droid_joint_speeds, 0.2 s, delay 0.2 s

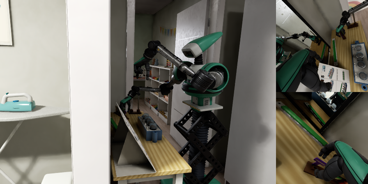R joints 19 49 -18 99 47 -60 7, 527 -311 72, 0 1 -100, 97 22 0, 40, tips 15 18 125, 24 72 126, 6 73 126, -10 40 66, -22 39 59. L joints 92 46 -54 92 98 -88 -13, 505 147 424, 0 0 -100, -50 87 0, 48, tips 15 -4 124, 15 -90 125, 6 -44 74, -10 -41 66, -22 -40 60. Torso joints 290. Base. Camera 826 1310 549, -24 -95 -18, -97 24 3

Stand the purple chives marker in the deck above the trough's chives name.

[0.00, 0.00, 0.00, 0.00, 0.00, 0.00, 0.00, 0.71, 0.000, 0.013, 0.000, 0.000, -0.017, 0.000, 0.000, -0.015, 0.000, 0.000, 0.000, 0.000, 0.000, 0.000, 0.000, 0.00, 0.00, 0.00, 0.00, 0.00, 0.00, 0.00, 0.50, 0.000, 0.000, 0.000, 0.000, 0.000, 0.000, 0.000, 0.000, 0.000, 0.000, 0.000, 0.000, 0.000, 0.000, 0.000, 0.000, 0.000, 0.000, 0.00]
